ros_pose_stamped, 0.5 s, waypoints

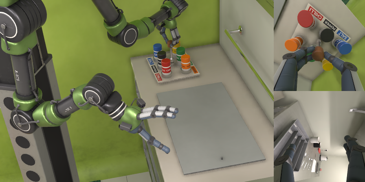R 532 -257 405, 98 -6 -20, 20 -2 98, 126, tips 0 -75 146, 12 74 147, -12 74 147. L 272 705 146, 1 -1 -100, -87 50 -1, 20, tips 0 18 142, 12 -20 146, -12 -19 145. Base. Camera 836 -1210 1246, -31 76 -57, 95 31 -10
right_pose: {position: {x: 0.5316, y: -0.2567, z: 0.4047}, orientation: {x: 0.567, y: 0.529, z: 0.432, w: 0.460}}
right_gripper: {position: 0.1261}
right_thumb: {thumb_x: 0.0000, thumb_y: -0.0749, thumb_z: 0.1456}
right_index: {index_x: 0.0115, index_y: 0.0737, index_z: 0.1467}
right_middle: {middle_x: -0.0115, middle_y: 0.0737, middle_z: 0.1467}
left_pose: {position: {x: 0.2718, y: 0.7047, z: 0.1459}, orientation: {x: -0.501, y: 0.865, z: -0.004, w: 0.001}}
left_gripper: {position: 0.0203}
left_thumb: {thumb_x: 0.0000, thumb_y: 0.0177, thumb_z: 0.1421}
left_index: {index_x: 0.0115, index_y: -0.0202, index_z: 0.1456}
left_middle: {middle_x: -0.0115, middle_y: -0.0193, middle_z: 0.1450}
base: {forward: 0.0000, left: 0.0000, turn_left: 0.000}

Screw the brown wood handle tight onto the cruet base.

right_pose: {position: {x: 0.5314, y: -0.2573, z: 0.4046}, orientation: {x: 0.567, y: 0.529, z: 0.433, w: 0.460}}
right_index: {index_x: 0.0115, index_y: 0.0736, index_z: 0.1468}
right_middle: {middle_x: -0.0115, middle_y: 0.0736, middle_z: 0.1468}
left_pose: {position: {x: 0.2724, y: 0.7049, z: 0.1477}, orientation: {x: 0.043, y: 0.999, z: 0.000, w: -0.001}}
left_gripper: {position: 0.0057}
left_thumb: {thumb_x: 0.0000, thumb_y: -0.0030, thumb_z: 0.1332}
left_index: {index_x: 0.0115, index_y: -0.0007, index_z: 0.1386}
left_middle: {middle_x: -0.0115, middle_y: -0.0008, middle_z: 0.1390}
base: {forward: -0.0001, left: -0.0001, turn_left: 0.000}
